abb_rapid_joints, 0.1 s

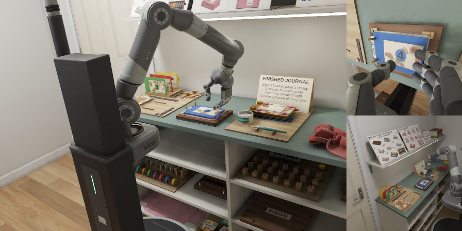R joints 38 22 9 104 -3 81 29, 512 -149 918, 1 42 -91, -1 -91 -42, 37, tips 0 -31 177, 30 31 179, 0 29 179, -30 31 179. Torso joints 632. Base. Camera -722 -909 1435, 71 60 -37, 61 -79 -11
MoveAbsJ [38.3,21.8,9.3,103.7,-3.3,81.0,28.6], vmax, fine, tool0;
g_MoveTo 37.4;
Set_thumb [0.0,-31.5,176.7];
Set_index [30.3,30.5,179.1];
Set_middle [0.0,29.2,179.0];
Set_ring [-30.3,30.6,179.0];
Set_torso [632.2];
Set_base [0.0,0.0,0.0];

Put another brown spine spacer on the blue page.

g_MoveTo 121.7;
Set_thumb [0.0,-79.7,180.0];
Set_index [30.3,98.7,171.8];
Set_middle [0.0,77.2,181.8];
Set_ring [-30.3,99.3,171.7];
